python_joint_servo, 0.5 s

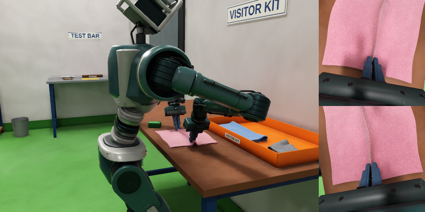R joints 68 20 -100 117 -122 59 14, 291 69 24, 1 43 -90, 100 -2 0, 4. L joints 58 84 -89 123 -86 52 -62, 302 276 23, -1 -43 -90, -100 4 0, 4. Torso joints 409. Base. Camera -249 -1028 434, 32 93 -20, 95 -32 -1
right.servo_j([1.194, 0.349, -1.754, 2.044, -2.129, 1.030, 0.239])
right.gripper.move(0.004)
left.servo_j([1.009, 1.473, -1.548, 2.145, -1.507, 0.904, -1.082])
left.gripper.move(0.004)
torso.move(0.409)
base.move(0.000, 0.000, 0.000)

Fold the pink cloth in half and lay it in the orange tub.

right.servo_j([1.392, 0.387, -1.582, 2.173, -1.863, 1.167, 0.259])
right.gripper.move(0.000)
left.servo_j([1.169, 1.548, -1.355, 2.267, -1.337, 1.162, -0.980])
left.gripper.move(0.000)
